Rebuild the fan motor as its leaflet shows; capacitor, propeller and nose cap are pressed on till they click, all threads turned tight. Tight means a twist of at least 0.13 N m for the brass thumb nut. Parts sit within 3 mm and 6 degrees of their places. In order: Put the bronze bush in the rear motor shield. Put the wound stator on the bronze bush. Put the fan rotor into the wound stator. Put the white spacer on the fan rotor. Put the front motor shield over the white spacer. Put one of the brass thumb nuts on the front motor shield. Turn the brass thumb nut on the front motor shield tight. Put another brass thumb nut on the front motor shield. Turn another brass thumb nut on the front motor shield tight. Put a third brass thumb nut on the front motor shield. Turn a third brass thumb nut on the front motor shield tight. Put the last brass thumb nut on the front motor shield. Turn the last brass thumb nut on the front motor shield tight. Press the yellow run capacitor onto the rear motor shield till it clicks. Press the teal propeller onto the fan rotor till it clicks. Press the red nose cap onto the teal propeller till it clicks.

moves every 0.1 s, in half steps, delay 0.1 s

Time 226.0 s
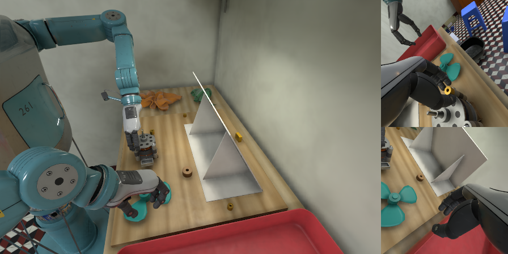C537 R476595304500600500582500557032t515523624i524570625m506570626e413537233 L453608370500600501467499594021t515471624i524435626m506436625e426529455

L503500500500422500500
L504500499500410500500e504560486
L503498497499404498500
L502498499502402499500
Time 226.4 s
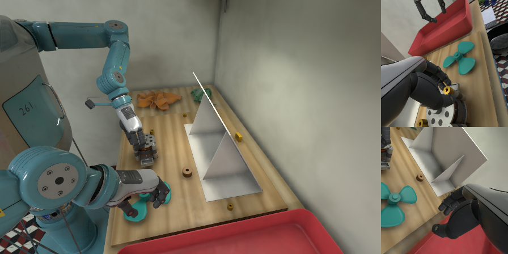C537 R476595305500600500582500557032t515523624i524570625m506570626e413537233 L453609370499600500423499563021t515471624i524435626m506436625e426539456

L500500500502400499500e523542426
L500500500502400499500
L500500500502400499500
L500502500503416500500e511534424
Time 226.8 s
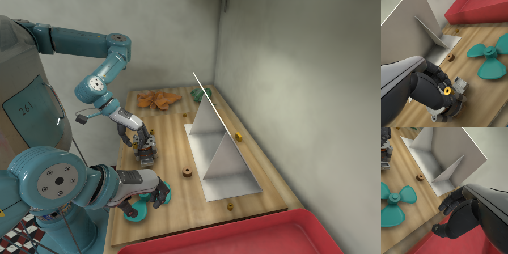C537 R476595305500600500582500557032t515523624i524570625m506570626e413537233 L453608370500600499400500496021t515471624i524435626m506436625e430548442

L497502500503454500500
hold
L500500500
hold
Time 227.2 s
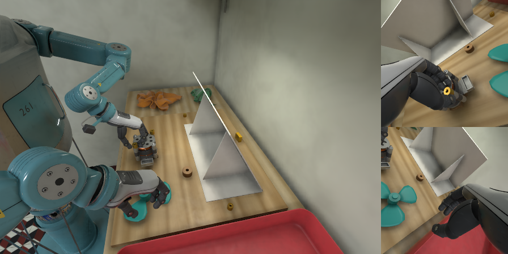C537 R476595305500600500582500557032t515523624i524570625m506570626e413537233 L453608370500600500409500458021t515471624i524435626m506436625e431553432

Lt500495500i500505500m500504500
Li500506500m500505500
L500500500500502500500t500495500i500506500
Lt499500500i500506500m500505500
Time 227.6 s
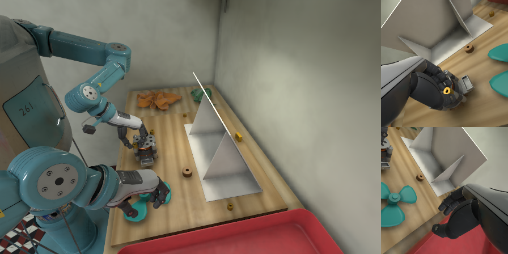C537 R476595305500600500582500557032t515523624i524570625m506570626e413537233 L453608370500600500409500459016t516469625i524439626m506439625e431553432

L501500502500504500500i500506500m500505500
Li500506500m501500500
Lt500495499i500502499m500501499
L497502500500502500500t501489497i499503498m500503498
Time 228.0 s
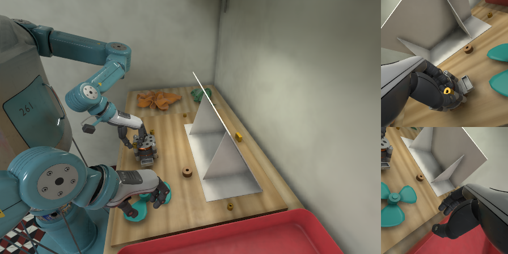C537 R476595305500600500582500557032t515523624i524570625m506570626e413537233 L453608370500600500408500461012t515470625i524444626m506442626e431553433

L498502501500504500500t501487497i499503498m500505498
L500500500i498505498m500505498
L501500502500520500500t500489497
L501500502501560502500t500490497
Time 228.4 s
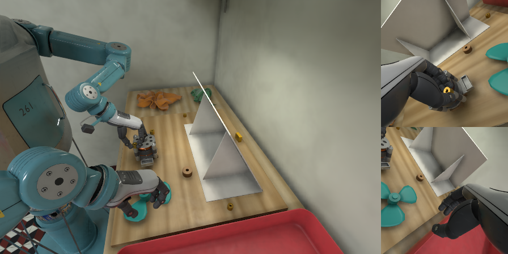C537 R476595304500600500582500557032t515523624i524570625m506570626e413537233 L453608370500600500407500462010t516468625i524444626m507442625e431553433

L501500502501594502500t500489497e487458583
L501500502498610501500t500488496i499506498m499506497
L501500502498612501500t499486496e474450586
L500500503500612500500i499507498
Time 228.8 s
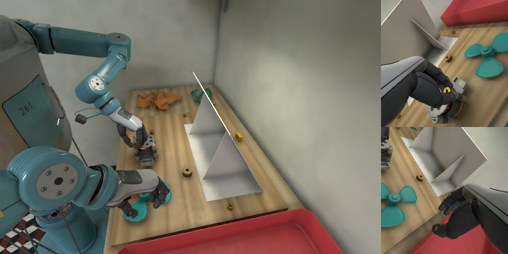C537 R476595305501600500582499557032t515523624i524570625m506570626e413537233 L453608370499600501402499521010t517468625i524444626m506443625e428546447

L501500502500604500500e486440542
L501500502497580500500
L503500500497558500500e505436493
L503500500498550501500
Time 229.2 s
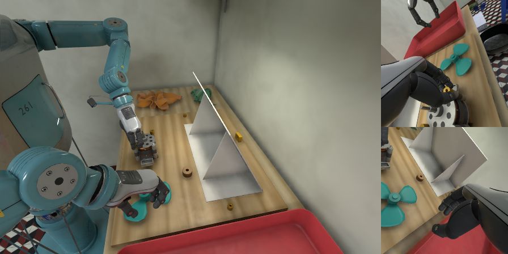C537 R476595305500600500582500557032t515523624i524570625m506570626e413537233 L452608370500600501440499580008t517467625i524445626m506443625e425534456

L503500500498550501500
L506500500500548500500e505482485
L506500500500546497500e499538508
L506500500499546498500e494572521
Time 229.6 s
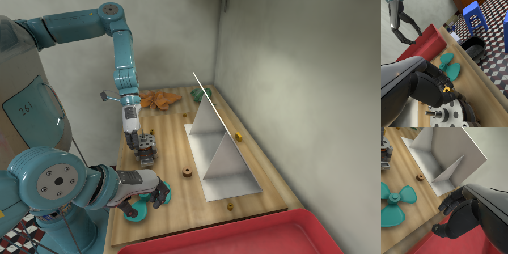C537 R476595304501600500582500557032t515523624i524570625m506570626e413537233 L452608370500600501473499596008t517467625i524445626m506443625e427524452

L504500499498548501500t497487495e495578512
L504500499500552500500e497574497
L504500499500572500500
L504500499500596500500
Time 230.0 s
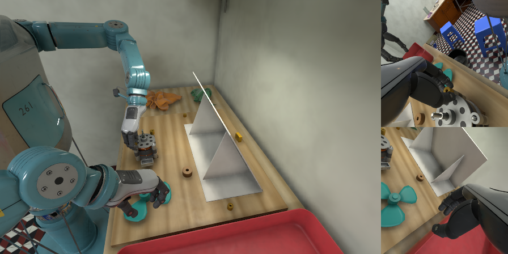C537 R476595305501600500582500557032t515523624i524570625m506570626e413537233 L452609370500600501509499600008t517467624i525445626m506443625e426539454

L504500499498610501500
L503498497498606501500
L503498497500568500500
hold
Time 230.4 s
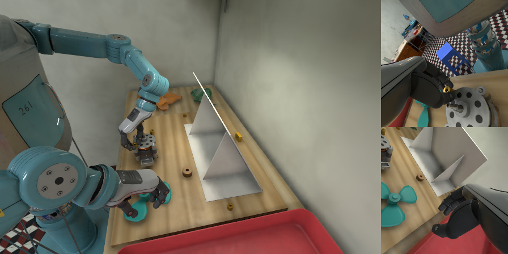C537 R476595305500600500582500557032t515523624i524570625m506570626e413537233 L452609370500600500573500568008t517466624i525444626m506442625e431547438

hold
L502498496499500498500
Lt497488497i498507497m500506498
hold
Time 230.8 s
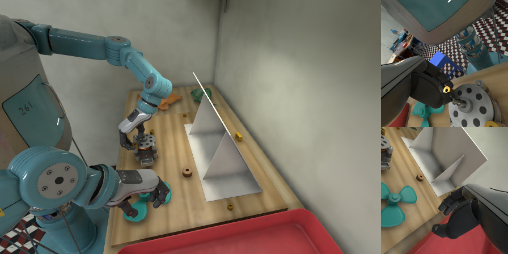C537 R476595305500600500582500557032t515523624i524570625m506570626e413537233 L452608370500600500580500559008t516466624i525444626m506442625e432547435

Lt498491498i498506498m500504499
Lt500497499i499502499m500501499
L503500497500498500500t501500499i500499500m500499499
L503500497500496500500t501501499i500499500m500499499
L502500499500490500500t501502500i500499500m500498500
L500500497500458500500t500503500i500498500m500498500e493494538
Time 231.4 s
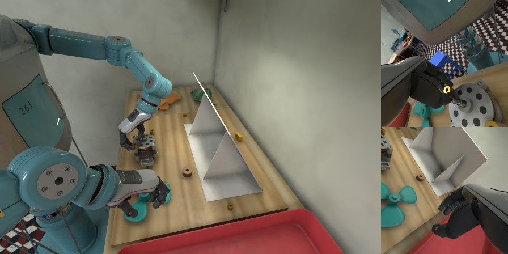C537 R476595305500600500582500557032t515523624i524570625m506570626e413537233 L453608370500600500580500560011t516468624i525442626m506441625e432547436

L502500499500422500500t500504500i500496500m500496500
L501498502500404500500t500504500i499497499e476484582
L500498500500404500500t500501500
L499498498497414500500
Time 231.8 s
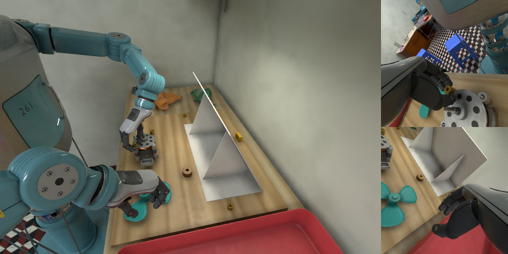C537 R476595305500600500582500557032t515523624i524570625m506570626e413537233 L453609370500600501543499590019t516471624i525438626m506437625e428545448

L499500498497424500500t500498500i500499500e489446536
L500500500498432501500i500497500m500499500
L500500500498438501500t499500500e503432497
L498500501498444501500
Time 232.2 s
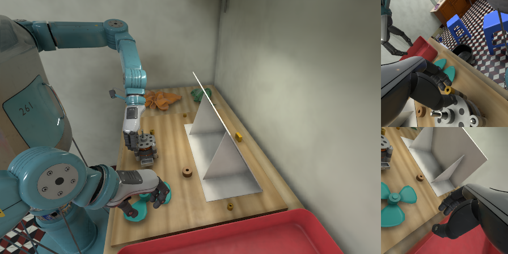C537 R476595305500600500582500557032t515523624i524570625m506570626e413537233 L453609370500600501486499599019t516471624i524437625m506436625e426535455

L497498500500446500500
L497500500500436500500
L500500500500420500500i500501500
L504500502500408500500
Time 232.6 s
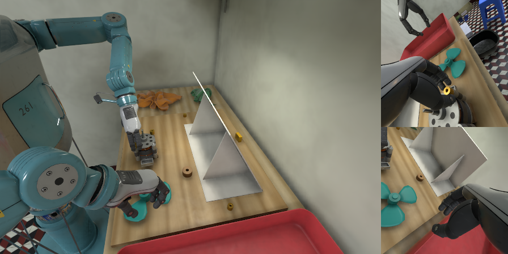C537 R476595305500600500582500557032t515523624i524570625m506570626e413537233 L452609370499600501446499584021t515471624i524435625m506436625e426533456

L504498499499402498500
L502498499500400497500e519546443
L500500500502400499500
L500502500502402499500e521538418
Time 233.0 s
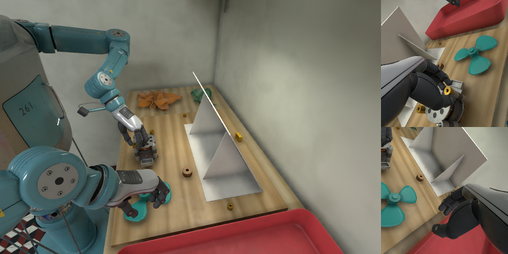C537 R476595305500600500582500557032t515523624i524570625m506570626e413537233 L453608370499600500405500530020t515471624i524436625m506436625e427545450

L500502500501402502500
L500500500503420500500
L497500500503456500500
hold
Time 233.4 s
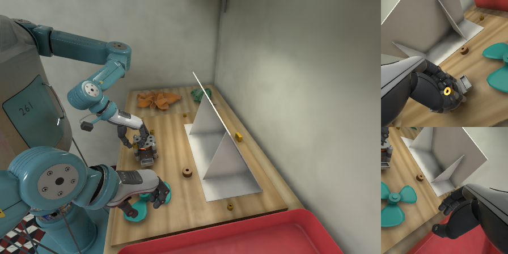C537 R476595304500600500582500557032t515523624i524570625m506570626e413537233 L453608370500600499407500464021t515471624i524436625m506436625e430554434

hold
hold
L500500500500502500500t500496500i500505500m500504500
hold
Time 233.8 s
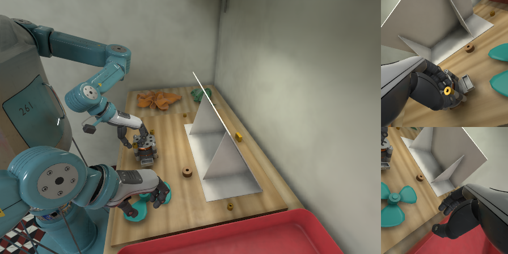C537 R476595305500600500582500557032t515523624i524570625m506570626e413537233 L453608370500600500409500458021t515471624i524436625m506436625e430555433

L500500500500502500500i500505500
L500500500500504500500t500501500i500505500m500504500
Li500505500m500504500
L501500502500502500500i500505500m500504500
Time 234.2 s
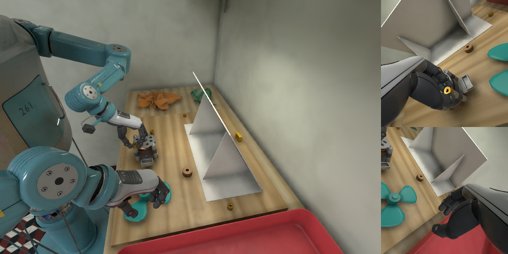C537 R476595305500600500582500557032t515523624i524570625m506570626e413537233 L453608370500600500408500460013t515469624i524441625m506440625e430554433

L500502500500504500500i499501499m500504500
Lm500504500
L500500500501502502500t500497499i499503499m500500499
L500500500501510502500t500492498i499506499m500502498
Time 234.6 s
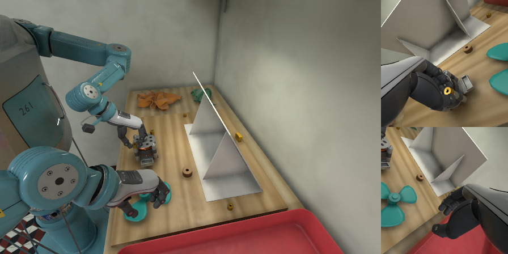C537 R476595305500600500582500557032t515523624i524570625m506570626e413537233 L453608370500600500408500462012t515470624i524443625m506444626e430554434

L499500498500548500500t501488497i499508498m500504497e499474538
L500500500500588500500t500491498i499506498m500504498
L500500500500606500500e483452590
L500500500498610501500t501491498i498506498
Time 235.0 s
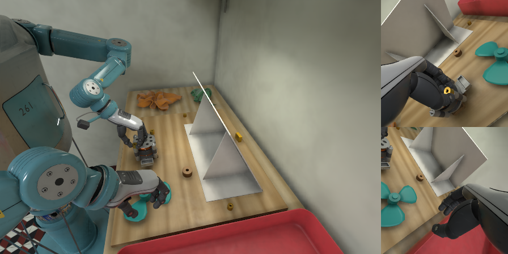C537 R476595304500600500582500557032t515523624i524570625m506570626e413537233 L453608370500600501400500495009t515468624i524445626m506444624e430549441

L498500501498612501500t501490497i498507497m500504498e475448575
L498500501498608501500t501489497i498508497m500505498
L498500501498588501500
L500500500498566501500e503438500
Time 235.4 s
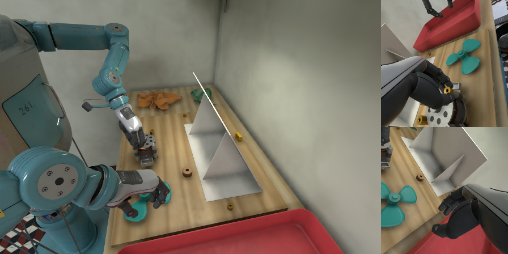C537 R476595305500600500582500557032t515523624i524570625m506570626e413537233 L453609370500600501427499569009t515468624i524444625m506443625e425538456

L498500501498554501500e510430478
L500500503500550500500
L503500503500548500500e505478485
L504500502500548500500e500534506
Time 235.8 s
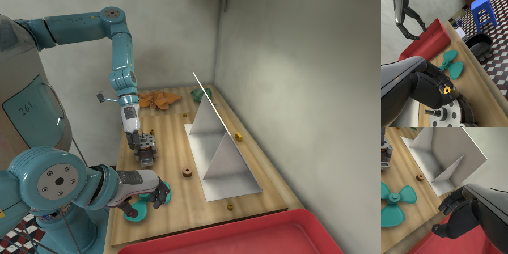C537 R476595304500600500582500557032t515523624i524570625m506570626e413537233 L452608370500600500464499593009t515467624i525445625m506443625e427525453

L503500500500548500500e498568513
L503500500500548500500e495576510
L503500500500554500500e497576497
L503500503500578500500
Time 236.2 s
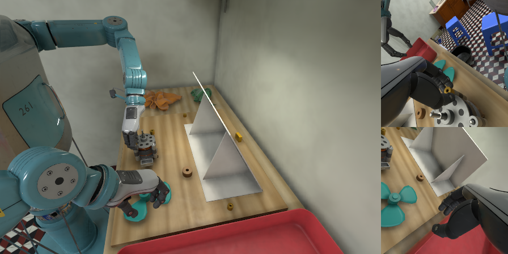C537 R476595305500600500582500557032t515523624i524570625m506570626e413537233 L452609370500600500499500600009t516468624i525444626m506444625e426536455

L503500503501600502500
L501500502501610502500
L500500500500602500500
L501500502500562500500t501490497i497510496
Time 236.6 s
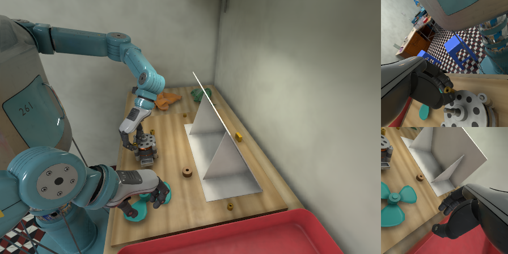C537 R476595304500600500582500557032t515523624i524570625m506570626e413537233 L453608370500600500561500579009t516467624i525444626m506443625e430546443

L503500500501522502500
hold
hold
Lt501493498i498507498m500503499
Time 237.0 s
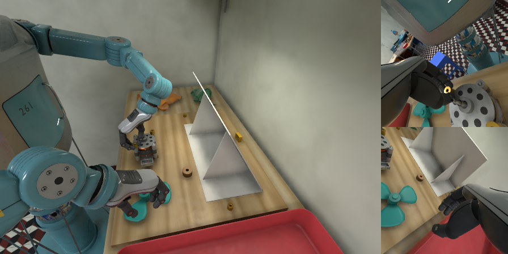C537 R476595305501600500582500557032t515523624i524570625m506570626e413537233 L452608370500600500581500559009t516467624i524444626m506444625e432548435

L501500502502498499500t500498500i500502500m500501500
L501500502500496500500t500501500i500499500m500499500
L503500500500490500500t500502500m500499500
L503502500501458502500i499498499m500498499e492494536
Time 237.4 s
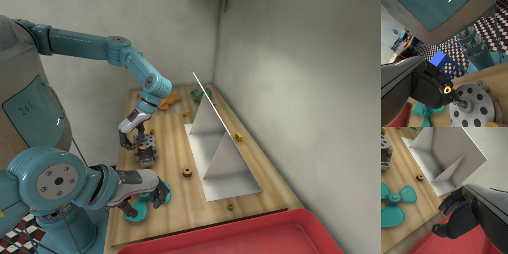C537 R476595305500600500582500557032t515523624i524570625m506570626e413537233 L453608370500600500579500561011t516468624i525442626m506442625e432547436

L501500502501422502500t500503500m500498500
L501500502500404500500t500503500i500497500m500496500
L500500500500402500500t500501500i500498500e474476576
L500498500500412500500t500499500
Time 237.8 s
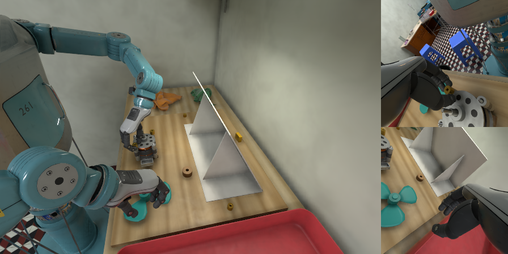C537 R476595305500600500582500557032t515523624i524570625m506570626e413537233 L453609370500600501535499594017t516471624i525439626m506439625e428546448

L500498500499422498500i500499500m500498500e489444536
L500500500497430500500t500499500i500497499m500498500
L498500501498438501500e501438502
L497500500498442501500t499501500i499498500
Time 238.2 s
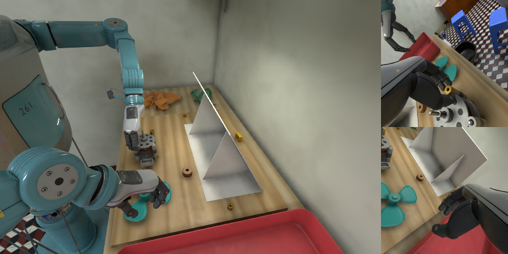C537 R476595305500600500582500557032t515523624i524570625m506570626e413537233 L453609370500600501480499598018t516470624i524437625m506437625e426536456

L497500497498444501500m500499500
L499500498500432500500
L501500502500416500500
L503498500499406498500e504560483
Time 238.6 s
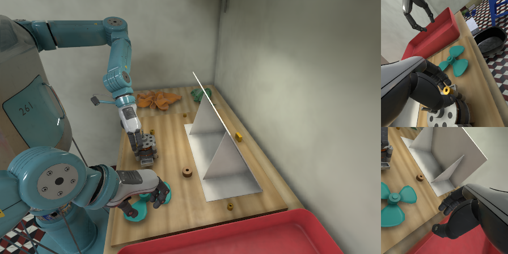C537 R476595305500600500582500557032t515523624i524570625m506570626e413537233 L452609370499600501438499578020t515471624i524436626m506436625e425535457

L504498499499402498500
L503500497502400499500
L500500500502400499500e522540422
L500500500502400499500
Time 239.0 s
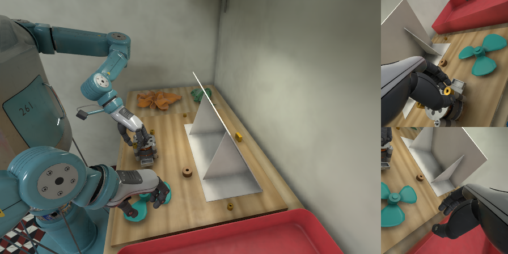C537 R476595305500600500582500557032t515523624i524570625m506570626e413537233 L453609370500600499402500518021t515471624i524436626m506435625e427547450

L500500500501402502500e514538413
L498502501501426502500
L498500501503466500500
hold
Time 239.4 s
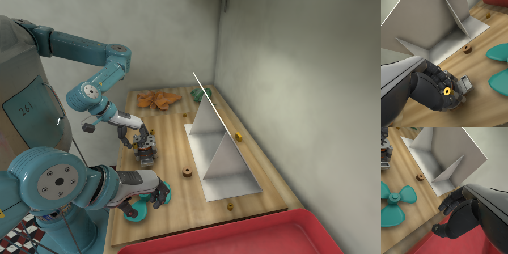C537 R476595304500600500582500557032t515523624i524570625m506570626e413537233 L453608370500600499409500459021t515471624i524436626m506435625e430554434

hold
Li500502499
Lt500496500i500506499m500505500
Li500505500
L500500500500502500500m500505500
